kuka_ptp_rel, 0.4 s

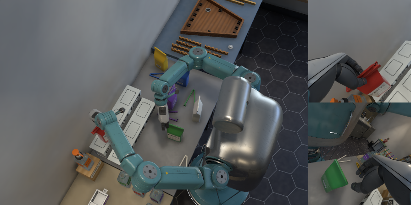R joints 87 19 -78 97 106 -72 -43, 387 31 213, 1 -1 -100, -46 89 -1, 27, tips 16 26 125, 21 68 126, 4 68 125. L joints 131 33 -118 75 102 -57 29, 636 212 365, -1 0 -100, -98 18 1, 11, tips 15 -33 124, 21 -58 126, 4 -59 125. Torso joints 312. Base. Camera 98 562 1641, 25 -38 -89, -90 -43 -6

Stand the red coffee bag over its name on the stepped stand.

L: PTP_REL {A1 -3.56, A2 -4.79, A3 -3.84, A4 -8.26, A5 -0.52, A6 1.98, A7 4.93}
L: GRIP(0.0)
